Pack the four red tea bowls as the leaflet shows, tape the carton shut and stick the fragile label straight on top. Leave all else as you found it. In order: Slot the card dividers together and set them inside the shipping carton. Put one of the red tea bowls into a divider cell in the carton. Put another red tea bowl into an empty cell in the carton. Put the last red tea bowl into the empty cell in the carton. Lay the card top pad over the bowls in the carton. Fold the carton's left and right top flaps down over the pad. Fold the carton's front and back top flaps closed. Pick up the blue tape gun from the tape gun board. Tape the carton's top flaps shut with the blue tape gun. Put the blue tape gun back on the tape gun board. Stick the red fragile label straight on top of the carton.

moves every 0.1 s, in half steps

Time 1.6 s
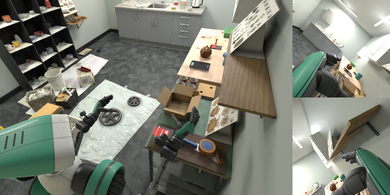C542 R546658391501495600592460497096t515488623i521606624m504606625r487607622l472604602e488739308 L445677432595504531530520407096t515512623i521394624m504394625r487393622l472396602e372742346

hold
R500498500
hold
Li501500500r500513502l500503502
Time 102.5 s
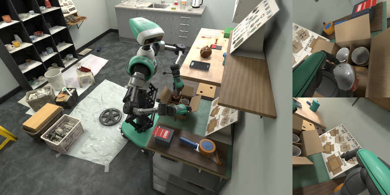C542 R556710432532594514584465541096t515488623i524605625m506606625r490540566l479539560e455717460 L561737521500600500472500596045t516494625i516413626m506455563r489457556l478459551e566685629

L470552501500502500500
L470556501
L472556501502504500500e496522490
L474554501e496516488
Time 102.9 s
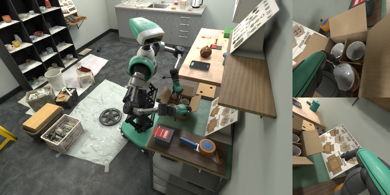C542 R556710432532594514584465541096t515488623i524605625m506606625r490540566l479539560e455717459 L561748521500600500472500596045t516494624i516413626m506455563r489457556l478459551e564691629

L478548499502506498500
L476538499
L476528501t500488500i500513500
L476516501t500495500i500506500
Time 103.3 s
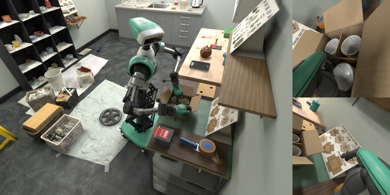C542 R556710432532594514584465541096t515488623i524605625m506606625r490540566l479539560e455717460 L561756521501600500473500596045t516494624i515413626m506455563r489457556l478459551e563695629

Lt500501500i501500500
Lt500501500i500499500
Lt500501500i500498500
Lt500502500i500498500
L476502499t500504500i500496500
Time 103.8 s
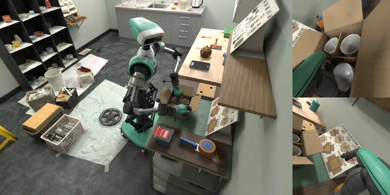C542 R556710432532594514584465541096t515488623i524605625m506606625r490540566l479539560e455717460 L561757521500600500472500596050t516497624i516410626m506455563r489457556l478459551e563696629

Lt500505500i500495500m500501505r500502503l500501504
Lm500502507r500501503l500501503
Lm500501507r500502506l501502505
Lt499501500m500500506r500501504l501500503
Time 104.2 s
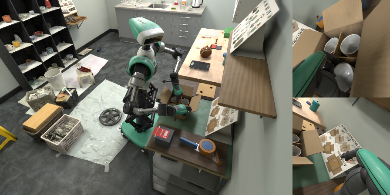C542 R556710432532594514584465541096t515488623i524605625m506606625r490540566l479539560e455717460 L561757521500600500473500596055t516501624i516406626m506457570r490459561l478461555e563696629

Li499499500m500499504l500500503
Lr500500502l500500503
Lm500500501r500500502l500500502
Lm500500501r500500502
Lr500500502l501500501
L476490499
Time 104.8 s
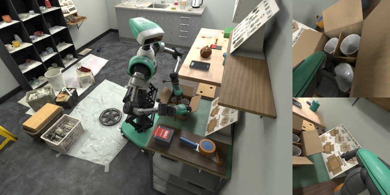C542 R556710432532594514584465541096t515488623i524605625m506606625r490540566l479539560e455717460 L561757521500600500473500596057t515502624i515405626m506456574r490459565l478460559e563696629

L472462501500504500500
L470436501502500502500l500501500
L470420501502496502500e514454489
L472412501502490500500e514452487
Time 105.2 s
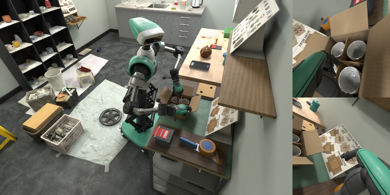C542 R556710432532594514584465541096t515488623i524605625m506606625r490540566l479539560e455717460 L561745521501600500470500595057t515502624i515405626m506456574r490459566l478461559e565690629

L474410501502484502500e512456488
L480420505502480502500i500499500
L494438514502478502500
L511460524502476500500t500502500i500499500
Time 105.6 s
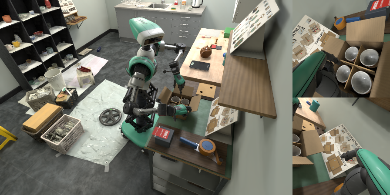C542 R556710432532594514584465541096t515488623i524605625m506606625r490540566l479539560e455717459 L565728522501600499453501588057t515502624i515404626m506456574r490459566l478461559e567681629

L525478531502474500500
L533490535502472500500t500502500i500498500
L537498535502472500500
L535498533502474500500t500502500i500498500e497502514
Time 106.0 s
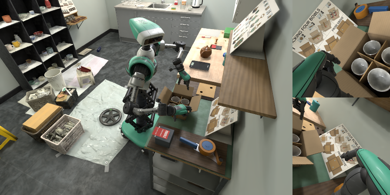C542 R556710432532594514584465541096t515488623i524605625m506606625r490540566l479539560e455717459 L579725530500600500432501573061t515505624i515402626m506456574r490459566l478461559e566679635

L533498531502474500500
L529496531502476500500t501502500i501498500
L525496527500478500500
L523496525500478500500t500502500i500499500
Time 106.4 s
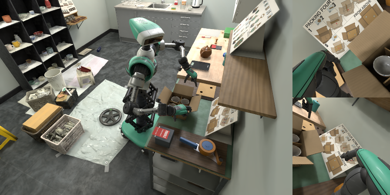C542 R556710432532594514584465541096t515488623i524605625m506606625r490540566l479539560e455717459 L597724538500600500414500552064t515507624i515399625m506456574r490459566l478461559e565678640

L519496521500478500500
L517496517500480498500t500502500i500498500
L514494512500482498500e509502460
L510492508500484498500i500498499
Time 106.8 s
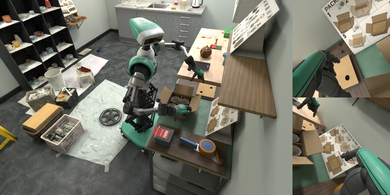C542 R556710432532594514584465541096t515488623i524605625m506606625r490540566l479539560e455717459 L613725547500600501403500526067t515510624i515398625m506456574r490459566l478461559e565677641

L508490502498486498500t500501500
L504492496498488500500t500502499i500498499
L500492490498488500500i500498500
L493496480498490498500t500501500i500498500
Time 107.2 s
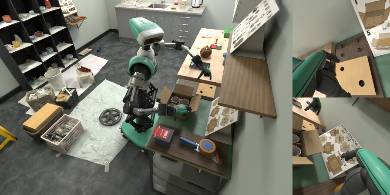C542 R556710432532594514584465541096t515488623i524605625m506606625r490540566l479539560e455717459 L631725555499600501400499499071t515512623i515395624m506456574r490459566l478461559e565676640

L481504469498494498500t500501500i500499500
L466520455496496500500
L446542440494498500500
L429560425494500500500e506538392
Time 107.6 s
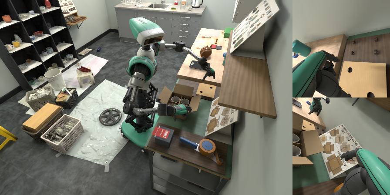C542 R556710432532594514584465541096t515488623i524605625m506606625r490540566l479539560e455717459 L642732561499600501404499472072t515512623i515394624m506456574r490459566l478461559e566679634

L415572413494500500500e502542382
L407558407492508500500
L403524404
L403490404492534502500
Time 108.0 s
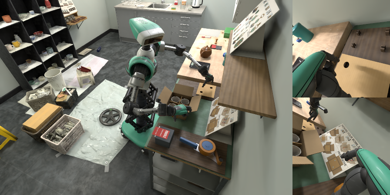C542 R556710432532594514584465541096t515488623i524605625m506606625r490540566l479539560e455717460 L643747562499600501411500454072t515512623i515394624m506456574r490459566l478461559e566685628

hold
hold
hold
hold
L404478400
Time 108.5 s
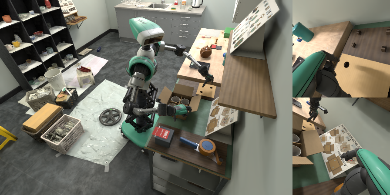C542 R556710432532594514584465541096t515488623i524605625m506606625r490540566l479539560e455717460 L643747562499600501411500454072t515512623i515394624m506456574r490459566l478461559e566685627

hold
hold
hold
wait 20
L402516398488540502500
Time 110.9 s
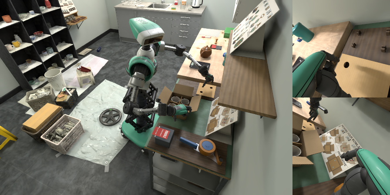C542 R556710432532594514584465541096t515488623i524605625m506606625r490540566l479539560e455717460 L643747561499600501411500454072t515512623i515394624m506456574r490459566l478461559e566685627

L402550394486540501500
L402550394
L402528392486538501500
L400514388
